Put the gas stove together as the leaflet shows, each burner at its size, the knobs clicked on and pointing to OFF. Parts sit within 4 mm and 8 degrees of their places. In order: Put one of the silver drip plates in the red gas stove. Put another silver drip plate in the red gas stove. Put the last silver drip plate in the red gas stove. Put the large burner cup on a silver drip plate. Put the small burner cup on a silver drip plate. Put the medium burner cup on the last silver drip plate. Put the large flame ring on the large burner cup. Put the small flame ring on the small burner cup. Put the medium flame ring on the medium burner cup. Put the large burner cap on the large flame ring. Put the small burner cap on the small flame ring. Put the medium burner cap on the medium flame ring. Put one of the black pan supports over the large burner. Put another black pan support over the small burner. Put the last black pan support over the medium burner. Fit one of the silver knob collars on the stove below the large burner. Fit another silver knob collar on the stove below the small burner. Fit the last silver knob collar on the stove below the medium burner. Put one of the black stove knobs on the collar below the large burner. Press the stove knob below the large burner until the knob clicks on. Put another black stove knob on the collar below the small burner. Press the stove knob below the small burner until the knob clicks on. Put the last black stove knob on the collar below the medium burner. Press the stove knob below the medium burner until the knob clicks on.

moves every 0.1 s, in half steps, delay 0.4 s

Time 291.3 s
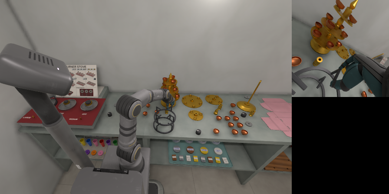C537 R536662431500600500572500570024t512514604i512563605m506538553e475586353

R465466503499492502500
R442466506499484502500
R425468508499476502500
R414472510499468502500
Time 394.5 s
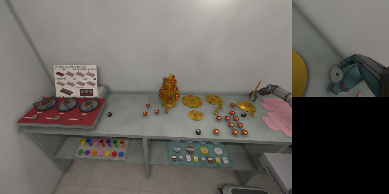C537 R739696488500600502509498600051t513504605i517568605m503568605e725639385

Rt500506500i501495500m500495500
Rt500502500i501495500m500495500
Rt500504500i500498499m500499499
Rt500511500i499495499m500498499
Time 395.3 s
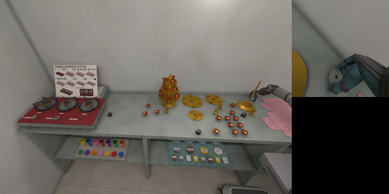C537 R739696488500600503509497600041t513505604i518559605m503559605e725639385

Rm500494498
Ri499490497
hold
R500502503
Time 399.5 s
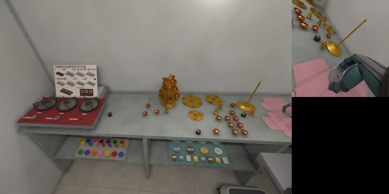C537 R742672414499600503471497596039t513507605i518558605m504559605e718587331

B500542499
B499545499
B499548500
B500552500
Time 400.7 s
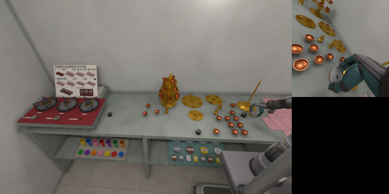C537 R684672419499600503471497596039t513507605i518558605m504559605e662587336

B500573500
B500575499
B500575499
B500576500
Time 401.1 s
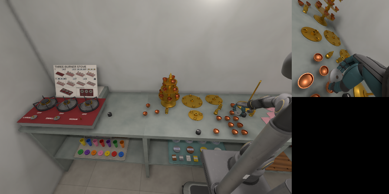C537 R655672422499600503471497596039t513507605i518558605m504559605e633587339

B500576500
B499576499
B499576499
B500576500
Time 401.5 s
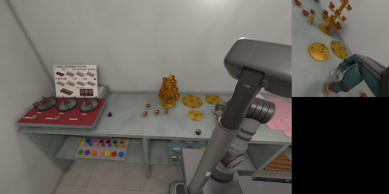C537 R623672425499600503471497596039t513507605i518558605m504559605e601587342

B500576500
B500575500
B499574500
B499572500
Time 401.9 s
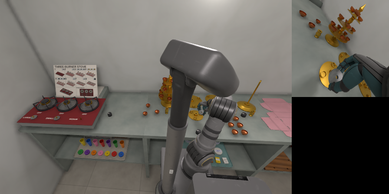C537 R590672428499600503471497596039t513507605i518558605m504559605e568587345

B500570499
B500569499
B500567500
B500564500
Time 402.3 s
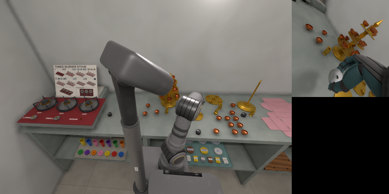C537 R558672431499600503471497596039t513507605i518558605m504559605e536587348

B500562500
B500559499
B500556500
B499553500
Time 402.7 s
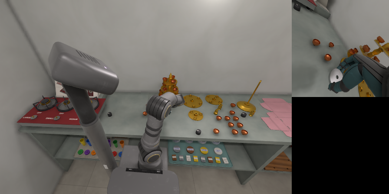C537 R528672434499600503471497596039t513507605i518558605m504559605e506587351

B499551500
B500547499
B500543500
B500539500
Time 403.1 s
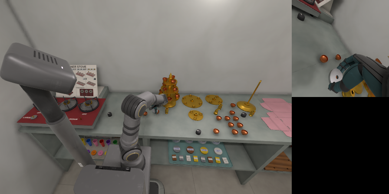C537 R504672436499600503472497596039t513507605i518558605m504559605e481587353

B500535500
B500531500
B500528500
B500524500
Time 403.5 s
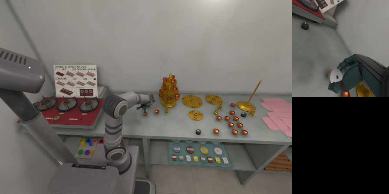C537 R482672438499600503472497596039t513507605i518558605m504559605e456587356

B500519500
B500514500
B500510499
B500506500
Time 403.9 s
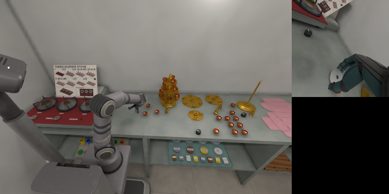C537 R470672439499600503472497596039t513507605i518558605m504559605e444587357

hold
hold
hold
hold
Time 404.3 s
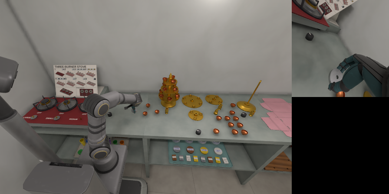C537 R465672440499600503472497596039t513507605i518558605m504559605e440587357

hold
hold
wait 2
R490498500
R474496498
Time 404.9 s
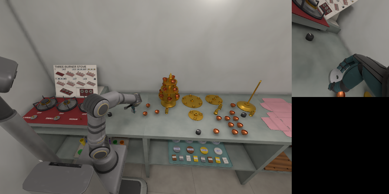C537 R465672440499600503472497596039t513507605i518558605m504559605e439587357

R445492496
R419490493500498500500
R395486492500496500500
R381484491500494500500t501514498m500494498e424498461
R375484489498494499500t501516498i499492499e427502454
R372484490498494499500t501518498i499491498m500493498e432506450
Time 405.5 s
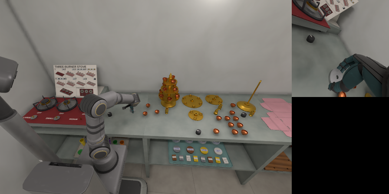C537 R461671439499600503472497596039t513507605i518558605m504559605e436586356

R373484488498494499500e435510453
R372484490500494500500t500517498
R372484490500494500500
R370484488500494500500
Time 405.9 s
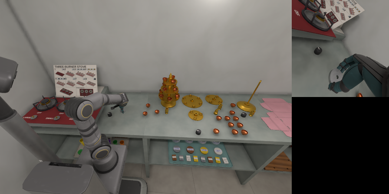C537 R441669438500600503469497595038t514508604i518558605m503559605e422586350

R372484490500492500500e455520460
R372486490500492500500e466516469
R372488490e486508479
R373490488500494500500e499502489
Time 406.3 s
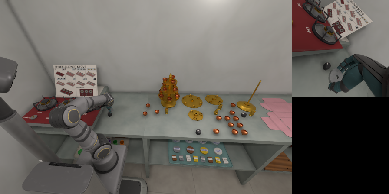C537 R414666435501600503465498594038t514508604i517558605m503559605e409589339

R375492489500494500500e498502499
R376498490500494500500e492502507
R388504492499496502500e491502515
R406512494e491500521
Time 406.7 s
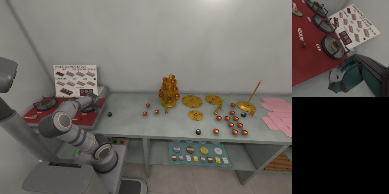C537 R394663433502600503462498592038t514508604i517558605m503559605e405591335

R435518496e493500520
R461524498e491500515
R484520501t499514498i500492498m501493498
R497512500t498512499i500494499m501494498
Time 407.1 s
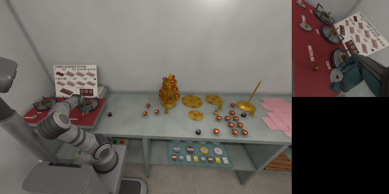C537 R371663431503600503459499591038t514508604i517558605m503559605e403591336

hold
R503502500t499512499
hold
hold
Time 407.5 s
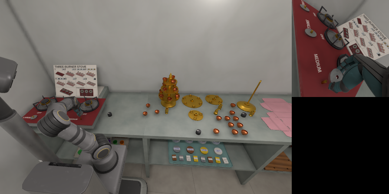C537 R362667430502600502459499591038t513508604i517558605m503559605e401591339

hold
R503498502
Rt501512499
R503500500
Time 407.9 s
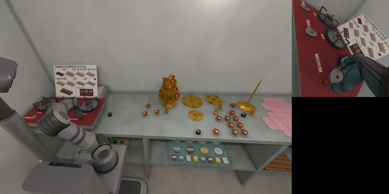C537 R362668430502600503458498591039t512507604i517558605m504559605e402591339

R502502494500500503500
R502506491499500504500
R500506490
R500506490
R500506490
R500506490
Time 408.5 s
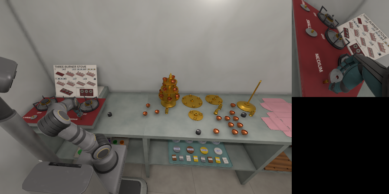C537 R362668429501600503459498591039t512507604i517558605m504559605e402591339

R500506493
R501508496
R502510497t502513500
R503510500
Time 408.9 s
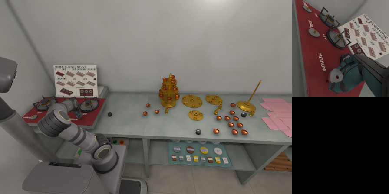C537 R362669427500600502458498591039t512507604i517558605m504559605e403591338

R503512500
R502512501
R502514501
R502512501
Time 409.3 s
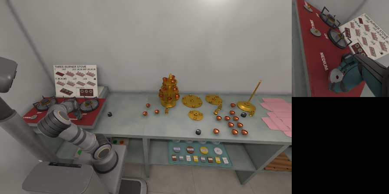C537 R361671426500600502458498591039t513507604i517558605m504559605e403591337

R502512501t499512499m500495499
R502512501
R502512501
R502512501
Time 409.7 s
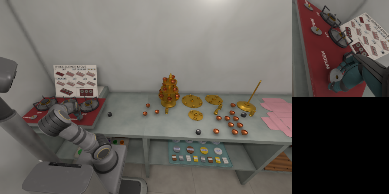C537 R361674426500600502459498591039t514507605i517558605m504559605e403591339

R503512502
R503508502
R502506501
hold
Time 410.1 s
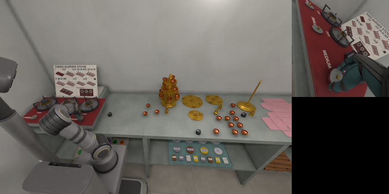C537 R361675426500600502459498591039t513508605i517558605m503559606e402591340

R503502500
hold
hold
hold
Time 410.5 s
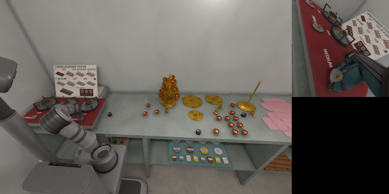C537 R361677426500600502459498591039t513508605i517558605m503559606e402591341

hold
hold
R503498502
hold
R503500502
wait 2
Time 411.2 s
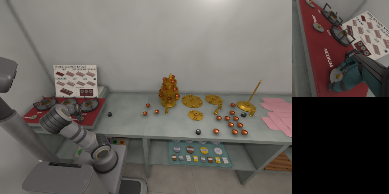C537 R362677426500600502459498591039t513508605i517558605m503559606e402591341

Rt500511499
Rt500505500i500497500m500498500
Rt500499500i500501500m500501500
Rt500499500i500501500
R502498501t500498500i500502500m500502500
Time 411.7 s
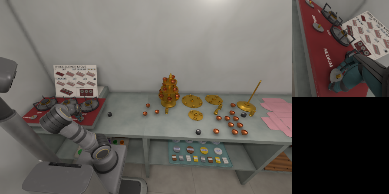C537 R362677426500600502459498591039t513508605i517558605m503559606e402591341

R502496501t500498500i500502500m500502500
R502486501t500496500i500504500m500504500
R506474502t500492500i500514500m500514500
R523460503t499495500
R544450506t499499499
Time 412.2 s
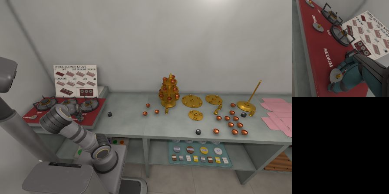C537 R362677426500600502459498591043t513505605i518561606m503561606e402591341

R575454507t499503499m500503499
R601464510t500504500
R621480513t500503500e549490485
R630490515e540492491
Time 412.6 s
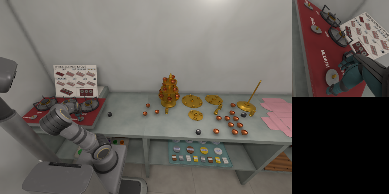C537 R364672427500600502458498591061t513499605i518573606m503573606e404590339

R635496515500500500500e532494494
R635498515
R636498514
R636500514
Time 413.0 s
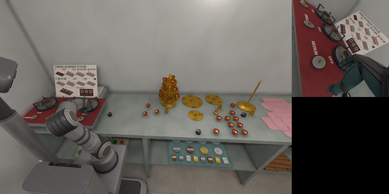C537 R381666428500600502458498591059t513503604i518575606m503574605e413588336

R633500514
R629502513
R617500512
R603500511498500499500
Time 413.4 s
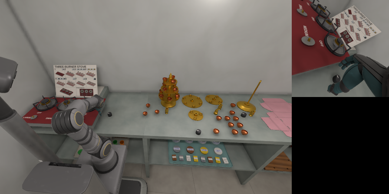C537 R405666431499600502458498591058t513504604i518575606m503574605e418587336

R578500510
R555500507
R532500504
R519500502
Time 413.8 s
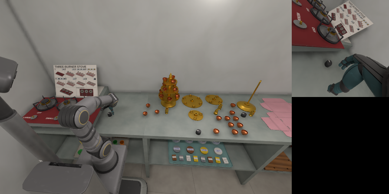C537 R427666433499600502458498591058t513504604i518575606m503574605e423586341

hold
hold
hold
hold
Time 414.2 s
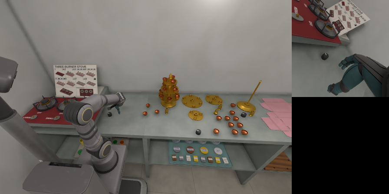C537 R436666434499600501458498591058t513504604i518575606m503574605e425585345

B500497500
B500490500
B500478500
B499466501
B499456501
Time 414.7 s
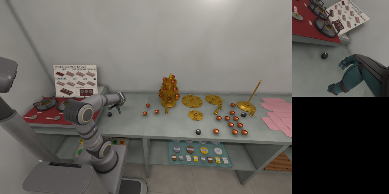C537 R437666434500600502458499591058t513504604i518575606m503574605e426585346

B499448501
B500442501
B499437501
B499434501
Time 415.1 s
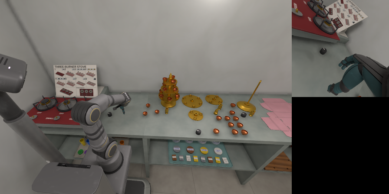C537 R450666432500600502458499591058t513504604i518575606m503574605e439585344

B499434502
B499436502
B499440501
B499446501
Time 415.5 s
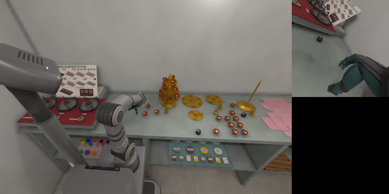C537 R473666430500600501458499591058t513504604i518575606m503574605e458585342

B500454501
B500463501
B500474500
B499485500
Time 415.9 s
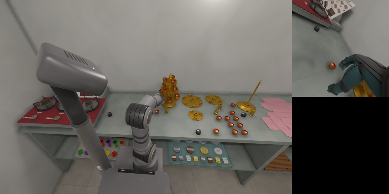C537 R502666426499600502457498590058t513504604i518575606m503574605e491585338

hold
hold
hold
hold
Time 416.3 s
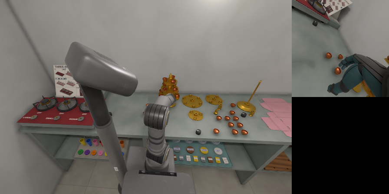C537 R514666425499600502457498590058t513504604i518575606m503574605e502585337

hold
R504500501
R522504504
R559510505498500499500
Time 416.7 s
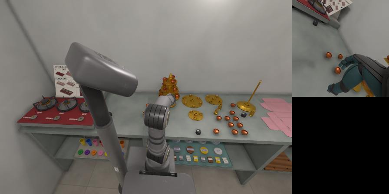C537 R514666425500600501457499590058t513504604i518575606m503574605e503585337

R608518505496500499500
R653528494494500498500
R691540475494500498500
R713550447e596522562
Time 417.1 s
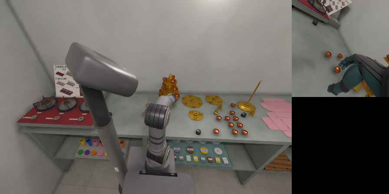C537 R516667425500600502457498590058t513504604i518575606m503574605e504585337

R716558419498502499500e611532543
R701562397502502501500e617538519
R665558390503502500500e603540504
R624550401503502500500
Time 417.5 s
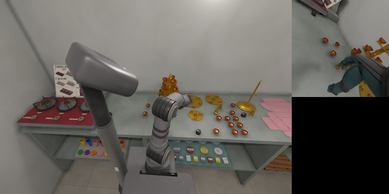C537 R544672423500600498457502590058t513504604i518575606m503574605e512586348

R579534427503502500500
R539518462
R513506487
hold
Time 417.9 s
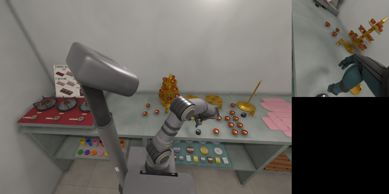C537 R578683406500600499458501591058t513504604i518575606m503574605e532592354

hold
hold
hold
hold
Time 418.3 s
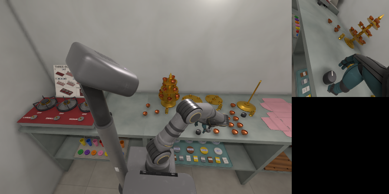C537 R585686399500600500458500591058t513504604i518575606m503574605e539596352

hold
R499500502
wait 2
R499498502
hold
Rt500502500m500498500
Rt500504500i500497499m500497500
hold
Rt500501500i500501500m501500500
Rt500501500i500499500m500499500
hold
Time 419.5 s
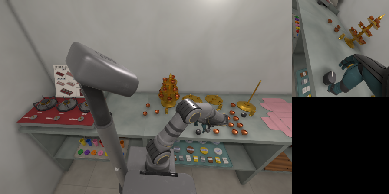C537 R585686399500600500458500591056t513505604i518574606m503573605e539595352

Rm500499500
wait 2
R500512500
R500524500
R500536500
R500542500
R500536500
R500526500
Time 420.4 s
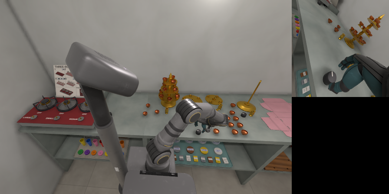C537 R585686399500600500458500591051t513507604i518571605m504571605e539596352

hold
hold
hold
hold
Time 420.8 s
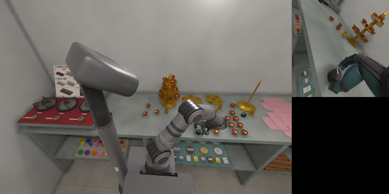C537 R585693399500600500458500591051t513507604i518571605m504571605e542598353

Rt500505500i500495500m500495500
hold
Rt500505500i500495500m500495500
Rt500504500i500495500m500495500
Rt500504500i500495500m500495500
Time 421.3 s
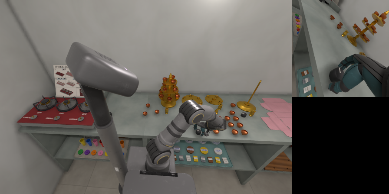C537 R585695399500600500458500591051t513507604i518571605m504571605e543598354

Rt500504500i500495500m500495500
Rt500504500i500495500m500495500
Rt500504500i500496500m500495500
Rt500499500i500501500m500495500
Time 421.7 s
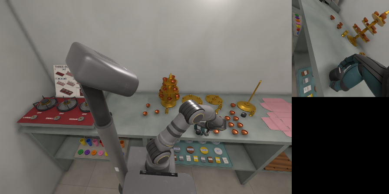C537 R585695399500600500458500591039t513513604i517565605m504565605e543598354

Rt500502500i500499500m500499500
Rt500510498i500494499m500498499
Rt501517496i500490498m500497498
Rt500513498i500493499
